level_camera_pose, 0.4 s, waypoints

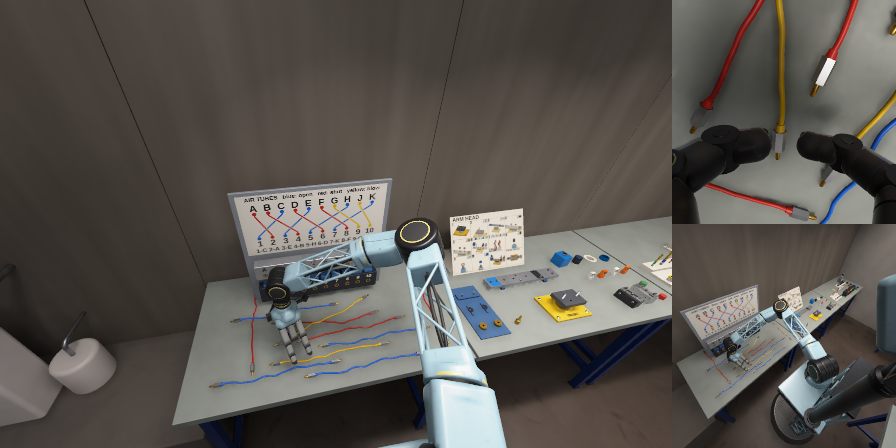R -189 942 596, -1 100 0, 55 1 -84, 19, tips 0 -22 157, 30 123 158, 0 20 160, -30 123 158. Base. Head -9 36. Camera 1003, 0 58 81, 100 0 0
R453736399499600500555501416019t500500500i500500500m500500500r500500500 B500500500 E500500

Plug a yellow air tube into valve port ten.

R453749400498600501556501417019t500499500i500502498r500502498 E499500
